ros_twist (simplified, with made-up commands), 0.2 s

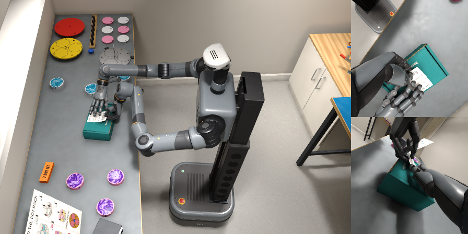R 668 -156 886, 4 25 -97, 14 96 26, 28, tips 58 103 74, 33 143 94, 6 152 100, -22 144 97. L 627 -55 958, 87 1 -50, 50 -10 86, 0, tips 21 -54 117, 25 -68 125, 6 -66 126, -13 -40 67. Base. Camera 264 1069 2408, -2 -62 -79, -100 -4 5

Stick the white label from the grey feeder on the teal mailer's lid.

right_twist: {linear: {x: -0.012, y: 0.002, z: 0.057}, angular: {x: 0.00, y: 0.00, z: 0.00}}
right_gripper: {position: 0.026}
right_thumb: {thumb_x: 0.000, thumb_y: 0.000, thumb_z: 0.000}
right_index: {index_x: 0.000, index_y: 0.000, index_z: 0.000}
right_middle: {middle_x: 0.000, middle_y: -0.006, middle_z: 0.007}
right_ring: {ring_x: 0.000, ring_y: -0.006, ring_z: 0.005}
left_twist: {linear: {x: 0.000, y: 0.000, z: 0.000}, angular: {x: 0.00, y: 0.00, z: 0.00}}
left_gripper: {position: 0.000}
left_thumb: {thumb_x: 0.000, thumb_y: 0.000, thumb_z: 0.000}
left_index: {index_x: 0.000, index_y: 0.000, index_z: 0.000}
left_middle: {middle_x: 0.000, middle_y: 0.000, middle_z: 0.000}
left_ring: {ring_x: 0.000, ring_y: 0.000, ring_z: 0.000}
cmd_vel: {linear: {x: 0.000, y: 0.000}, angular: {z: 0.00}}
